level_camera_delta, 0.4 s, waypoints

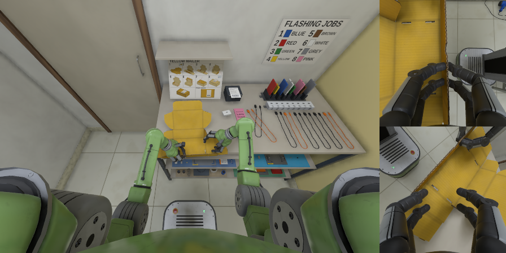R 125 727 361, -51 86 6, -65 -43 63, 55, tips 18 -36 146, 18 35 146, -18 37 146, -18 -36 146. L -49 759 307, 44 90 3, 0 3 -100, 0, tips 18 12 145, 18 0 143, -18 -1 143, -18 12 142. Base. Head 0 56. Camera 808, 0 83 56, 100 0 0

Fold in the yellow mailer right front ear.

R495485448460513466501t500500500i500500500m500499500r500499500 L501501500500500500500t500472482i500531477m500533475r500467478 B501500500 E502500
